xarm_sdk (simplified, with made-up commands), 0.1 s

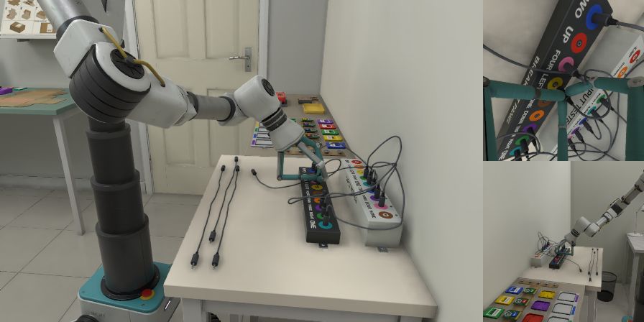R 614 5 35, 60 9 -79, 78 11 61, 4, tips 0 -5 162, 9 4 168, -10 4 168. Base. Camera 611 -817 426, -23 90 -38, 97 25 0
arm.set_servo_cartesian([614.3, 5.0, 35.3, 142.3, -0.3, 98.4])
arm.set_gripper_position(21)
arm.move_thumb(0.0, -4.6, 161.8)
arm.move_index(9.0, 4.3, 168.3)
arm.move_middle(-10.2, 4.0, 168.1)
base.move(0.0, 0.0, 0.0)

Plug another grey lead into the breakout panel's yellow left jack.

arm.set_servo_cartesian([606.8, 4.5, 32.6, 153.7, 0.3, 98.9])
arm.set_gripper_position(0)
arm.move_thumb(0.0, -3.5, 162.2)
arm.move_index(-4.2, -2.4, 159.9)
arm.move_middle(3.5, -1.8, 160.0)
base.move(-0.2, 0.0, 0.0)
